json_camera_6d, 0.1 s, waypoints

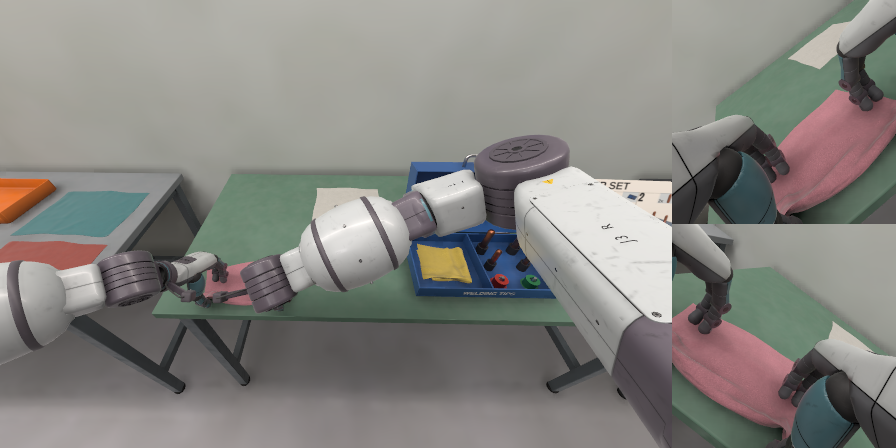R -150 186 690, 0 72 69, -8 -69 72, 56, tips 21 20 153, 30 96 155, 6 96 154. L -337 179 697, -1 71 70, -16 69 -70, 55, tips 22 -20 153, 30 -96 155, 6 -96 154. Base. Head 0 44. Camera 645, 0 -72 -69
{"right": {"position": [-0.150, 0.186, 0.690], "rotation": [-0.996, 0.058, -0.062, -0.085, -0.692, 0.717], "gripper": 0.056, "thumb": [0.021, 0.020, 0.153], "index": [0.030, 0.096, 0.155], "middle": [0.006, 0.096, 0.154]}, "left": {"position": [-0.337, 0.179, 0.697], "rotation": [0.988, 0.114, -0.108, -0.156, 0.693, -0.704], "gripper": 0.055, "thumb": [0.022, -0.020, 0.153], "index": [0.030, -0.096, 0.155], "middle": [0.006, -0.096, 0.154]}, "base": [0.000, 0.000, 0.000], "head": [0.000, 0.767]}

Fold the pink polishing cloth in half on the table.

{"right": {"position": [-0.150, 0.187, 0.688], "rotation": [-0.996, 0.058, -0.062, -0.085, -0.692, 0.717], "gripper": 0.056, "thumb": [0.022, 0.020, 0.153], "index": [0.030, 0.096, 0.155], "middle": [0.006, 0.096, 0.154]}, "left": {"position": [-0.337, 0.181, 0.696], "rotation": [0.987, 0.114, -0.115, -0.162, 0.688, -0.708], "gripper": 0.056, "thumb": [0.022, -0.020, 0.153], "index": [0.030, -0.097, 0.155], "middle": [0.006, -0.095, 0.155]}, "base": [0.000, 0.000, 0.000], "head": [-0.011, 0.766]}
